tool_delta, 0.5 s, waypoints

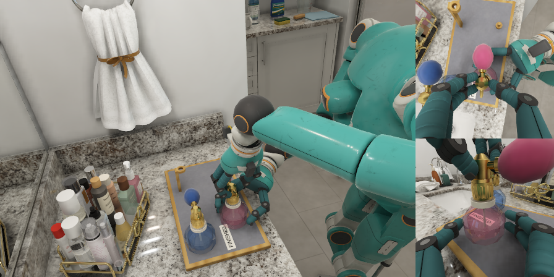R 8 594 562, -58 16 -80, -81 0 59, 72, tips 0 -46 145, 12 43 147, -12 43 147. L 11 507 556, -18 95 27, 93 7 36, 17, tips 0 15 144, 12 -20 147, -12 -18 146. Base. Camera 633, -5 55 83, 100 10 0

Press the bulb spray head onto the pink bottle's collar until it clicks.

R505499474500500500521t500490500i500512500m500512500 L510497443500500500519t500511501i500494500m500492501 B500500500
